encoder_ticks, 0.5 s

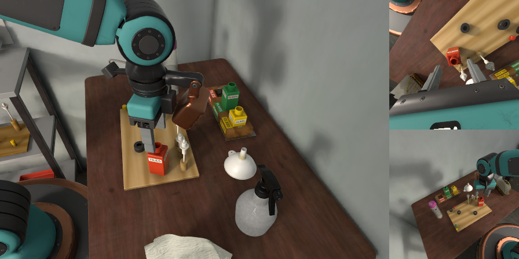R joints 14 -17 134 0 64 30, 430 -90 126, 0 0 -100, 69 72 0, 61. Camera 291 -460 522, 39 60 -70, 85 -52 2
2203,1852,3569,2047,2771,2390,61

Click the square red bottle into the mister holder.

2203,1887,3620,2047,2686,2390,61
